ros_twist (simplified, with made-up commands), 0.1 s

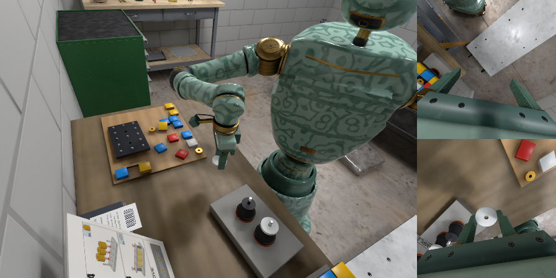R 427 -268 129, 0 1 -100, -87 -49 -1, 44. L 506 355 257, 0 0 -100, 0 100 0, 110. Base. Camera 882 -148 625, -70 -25 -67, -40 91 7

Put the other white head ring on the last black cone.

right_twist: {linear: {x: 0.078, y: 0.219, z: 0.046}, angular: {x: 0.02, y: -0.02, z: 0.89}}
right_gripper: {position: 0.034}
left_twist: {linear: {x: 0.000, y: 0.000, z: 0.000}, angular: {x: 0.00, y: 0.00, z: 0.00}}
left_gripper: {position: 0.110}
cmd_vel: {linear: {x: 0.000, y: 0.000}, angular: {z: 0.00}}
